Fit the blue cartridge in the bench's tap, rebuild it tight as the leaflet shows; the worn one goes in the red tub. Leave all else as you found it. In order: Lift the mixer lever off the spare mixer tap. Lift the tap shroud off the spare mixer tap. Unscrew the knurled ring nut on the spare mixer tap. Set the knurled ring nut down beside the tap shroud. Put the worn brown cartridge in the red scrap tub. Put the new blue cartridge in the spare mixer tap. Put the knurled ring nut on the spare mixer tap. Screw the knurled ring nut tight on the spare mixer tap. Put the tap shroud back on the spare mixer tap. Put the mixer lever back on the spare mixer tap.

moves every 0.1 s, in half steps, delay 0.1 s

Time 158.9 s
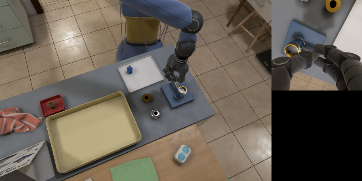C565 R557725375500600501431499573000t500492675i515504677m485504677e459614425

R570496467498536500500e580510492
R558504471498532500500
R541510478498524500500
R525512488498528498500
R510504497498540498500e507518491
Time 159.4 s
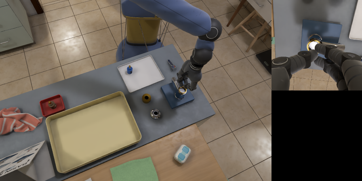C565 R572727367499600500455499589000t500491675i515505677m485505677e478616424

R503498504500558500500e506502501
R503496504500574500500
R505496503500584500500e496522486
R500500502500592500500
R500500500500598500500
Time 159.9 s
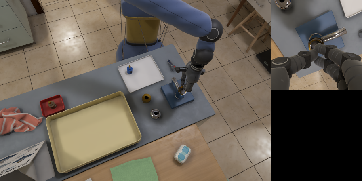C565 R573727367500600500517500599000t500491675i515505677m485505677e478620422

R500498502500600500500
R502498502500598500500e500528484
R503498504500586500500e508498501
R503498504500568500500e517472516
R503496504500540500500e514476514
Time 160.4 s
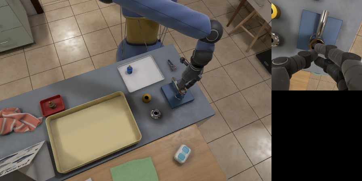C565 R573727367500600500585500552000t500491675i515505677m485505677e476625419

hold
hold
hold
hold
hold
